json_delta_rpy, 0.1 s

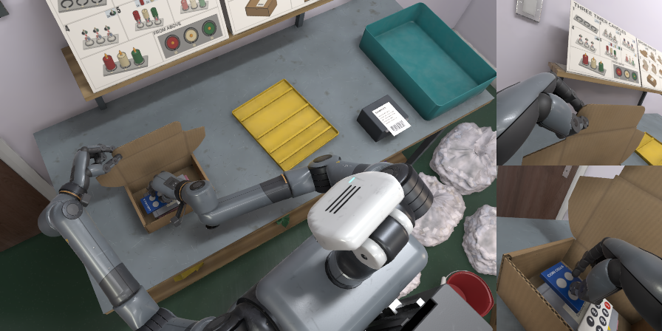R 566 121 51, 24 20 -95, 94 17 28, 0, tips 18 36 123, 25 61 125, 6 44 75, -13 40 67. L 644 163 261, 1 -88 -48, -93 17 -33, 0, tips 17 -36 123, 24 -52 125, 6 -44 72, -13 -40 64. Base. Camera 59 226 1189, 32 -30 -90, -64 -76 3

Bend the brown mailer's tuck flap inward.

{"right": {"grip": 0.13, "thumb": {"thumb_x": -0.5, "thumb_y": -1.3, "thumb_z": -0.3}}, "left": {"position": {"x": -1.3, "y": 0.2, "z": -0.1}, "rotation": {"roll": -0.5, "pitch": -3.0, "yaw": 0.0}, "middle": {"middle_x": 0.0, "middle_y": 0.0, "middle_z": -1.0}, "ring": {"ring_x": 0.0, "ring_y": 0.0, "ring_z": -1.0}}}
